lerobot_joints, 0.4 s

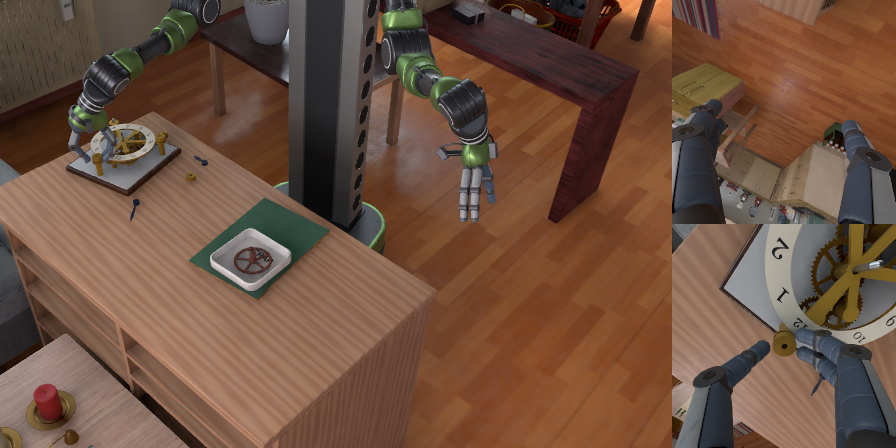R joints 2 20 69 -29 -61 -131, 637 -284 883, -2 0 -100, -72 69 1, 28, tips 0 -24 145, 12 21 147, -12 21 147. L joints 41 35 74 -29 -110 -44, 532 685 1057, 33 34 -88, -94 6 -33, 126, tips 0 75 145, 12 -74 147, -12 -74 147. Torso joints 746. Base. Camera 1762 930 2073, -67 -32 -67, -46 89 4
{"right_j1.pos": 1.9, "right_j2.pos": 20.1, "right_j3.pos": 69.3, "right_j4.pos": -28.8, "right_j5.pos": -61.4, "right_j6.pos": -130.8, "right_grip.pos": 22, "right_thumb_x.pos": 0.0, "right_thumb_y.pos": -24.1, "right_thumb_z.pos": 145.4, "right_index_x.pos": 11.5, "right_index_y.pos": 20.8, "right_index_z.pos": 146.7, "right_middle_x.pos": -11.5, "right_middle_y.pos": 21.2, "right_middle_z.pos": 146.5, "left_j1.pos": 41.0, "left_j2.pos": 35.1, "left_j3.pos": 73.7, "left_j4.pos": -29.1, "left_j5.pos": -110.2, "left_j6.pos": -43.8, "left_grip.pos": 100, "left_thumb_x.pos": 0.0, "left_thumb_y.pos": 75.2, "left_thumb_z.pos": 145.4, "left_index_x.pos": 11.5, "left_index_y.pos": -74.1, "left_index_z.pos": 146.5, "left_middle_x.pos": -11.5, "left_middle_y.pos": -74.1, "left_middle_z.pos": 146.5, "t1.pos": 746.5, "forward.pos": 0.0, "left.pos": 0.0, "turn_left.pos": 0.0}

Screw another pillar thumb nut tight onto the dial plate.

{"right_j1.pos": 4.4, "right_j2.pos": 17.6, "right_j3.pos": 73.0, "right_j4.pos": -14.4, "right_j5.pos": -52.9, "right_j6.pos": -157.5, "right_grip.pos": 15, "right_thumb_x.pos": 0.0, "right_thumb_y.pos": -17.6, "right_thumb_z.pos": 144.5, "right_index_x.pos": 11.5, "right_index_y.pos": 15.3, "right_index_z.pos": 145.8, "right_middle_x.pos": -11.5, "right_middle_y.pos": 15.6, "right_middle_z.pos": 146.1, "left_j1.pos": 40.9, "left_j2.pos": 35.2, "left_j3.pos": 73.5, "left_j4.pos": -29.1, "left_j5.pos": -110.1, "left_j6.pos": -43.7, "left_grip.pos": 100, "left_thumb_x.pos": 0.0, "left_thumb_y.pos": 75.2, "left_thumb_z.pos": 145.4, "left_index_x.pos": 11.5, "left_index_y.pos": -74.1, "left_index_z.pos": 146.5, "left_middle_x.pos": -11.5, "left_middle_y.pos": -74.1, "left_middle_z.pos": 146.5, "t1.pos": 746.5, "forward.pos": 0.1, "left.pos": -0.1, "turn_left.pos": 0.0}
